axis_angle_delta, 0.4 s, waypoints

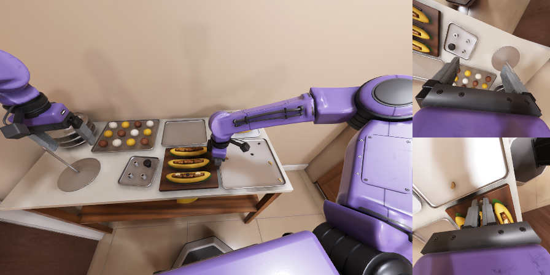R 425 -137 88, -1 -1 -100, -93 38 0, 11. L 480 320 265, 0 0 -100, 0 100 0, 94. Base. Camera 127 -18 590, 65 -15 -74, -22 -98 0

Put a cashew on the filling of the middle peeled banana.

right position: 4.6 13.2 0.0; rotation: 0.12 -0.01 0.99 10.1; gripper: 1.0
left position: 0.0 0.0 0.0; rotation: -0.90 0.44 0.03 0.1
base: 0.0 0.0 0.0
